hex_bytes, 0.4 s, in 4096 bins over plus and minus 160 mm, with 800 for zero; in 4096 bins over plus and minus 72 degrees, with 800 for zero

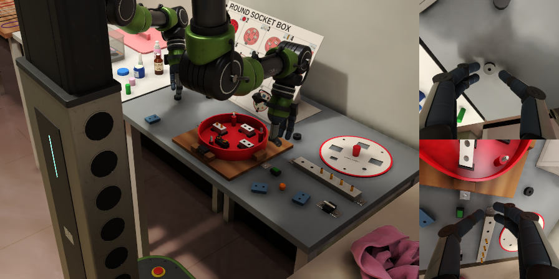R 202 755 1165, 12 97 21, 52 -24 82, 15, tips 0 -17 145, 12 15 147, -12 15 146. L -103 797 1526, -1 100 6, 17 7 -98, 33, tips 0 26 146, 12 -24 147, -12 -24 147. Base. Camera 836, 0 55 84, 100 -1 0

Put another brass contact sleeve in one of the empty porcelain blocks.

39F78985D84D828732E0E800800800800800800800800800800800800800800800BDE800800800800800800800800800800800800
